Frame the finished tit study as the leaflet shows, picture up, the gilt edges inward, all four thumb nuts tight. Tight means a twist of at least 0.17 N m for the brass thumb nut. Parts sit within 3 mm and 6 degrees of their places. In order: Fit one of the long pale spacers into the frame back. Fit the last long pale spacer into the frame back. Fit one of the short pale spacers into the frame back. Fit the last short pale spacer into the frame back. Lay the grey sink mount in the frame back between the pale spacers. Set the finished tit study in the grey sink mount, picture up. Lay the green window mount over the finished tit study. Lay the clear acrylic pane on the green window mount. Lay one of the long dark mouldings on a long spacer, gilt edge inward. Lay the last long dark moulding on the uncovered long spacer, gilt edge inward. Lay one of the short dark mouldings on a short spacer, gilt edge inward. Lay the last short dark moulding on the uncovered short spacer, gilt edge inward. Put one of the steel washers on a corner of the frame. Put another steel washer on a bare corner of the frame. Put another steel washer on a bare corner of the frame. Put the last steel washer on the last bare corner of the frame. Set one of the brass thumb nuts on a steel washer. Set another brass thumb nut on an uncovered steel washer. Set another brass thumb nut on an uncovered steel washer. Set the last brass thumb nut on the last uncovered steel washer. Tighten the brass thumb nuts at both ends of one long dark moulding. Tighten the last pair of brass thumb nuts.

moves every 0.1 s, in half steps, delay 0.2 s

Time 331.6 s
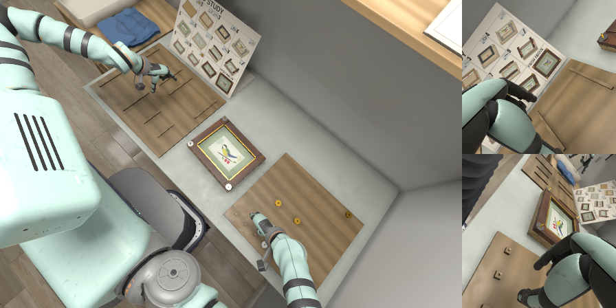C569 R542695251500600501460499592019t512517605i513561606m506536562e539605178 L451678383500600500420500440060t513510603i513411604m505464562e362609370

R538528443498516499500
R521520468498508499500
R505506489
hold
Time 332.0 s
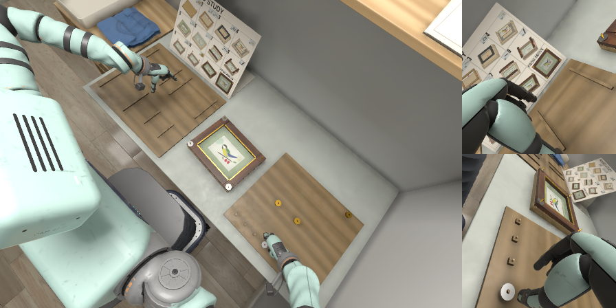C569 R550700239500600500471500596019t512517605i513561606m506536562e535603174 L451678383500600500420500440060t513510603i513411604m505464562e362609370

hold
hold
hold
hold
